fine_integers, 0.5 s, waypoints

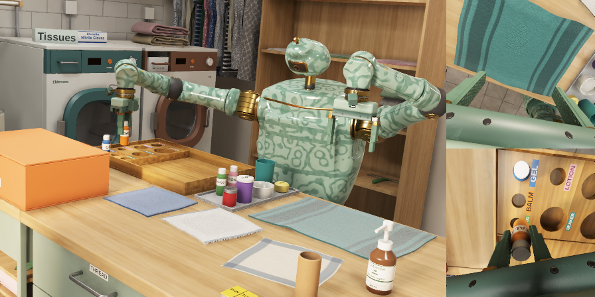R 478 -543 126, 2 1 -100, -99 -12 -2, 29. L 516 297 234, 1 1 -100, -4 -100 -1, 110. Base. Camera 2022 754 545, -85 -48 -22, -51 86 8
47847,-54323,12603,-23338,20729,-55,2930,51617,29688,23410,-31352,621,-175,11000,0,0,0

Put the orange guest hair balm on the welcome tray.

47836,-57925,9751,-22521,21646,-142,2697,51633,29714,23394,-31351,622,-167,11000,6,1,-1
